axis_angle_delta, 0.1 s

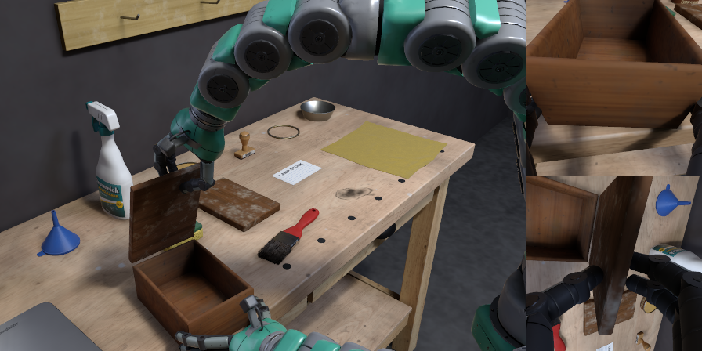R 700 -342 248, 39 -30 -87, 69 -53 49, 19, tips 0 -18 143, 12 18 145, -12 18 145. L 636 -215 36, 53 -77 -34, -82 -57 0, 126, tips 0 76 145, 12 -73 146, -12 -72 146. Camera 614 430 676, -7 -87 -48, -100 8 0

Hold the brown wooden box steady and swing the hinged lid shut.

right position: -2.3 2.7 -1.1; rotation: -0.24 -0.57 0.79 2.6; gripper: 3.0; thumb: 0.0 -0.6 0.2; index: 0.0 0.5 0.2; middle: 0.0 0.5 0.2
left position: 0.0 0.0 0.0; rotation: 0.58 -0.63 0.52 0.1; gripper: 11.7; thumb: 0.0 -3.2 0.8; index: 0.0 2.2 0.5; middle: 0.0 2.3 0.5
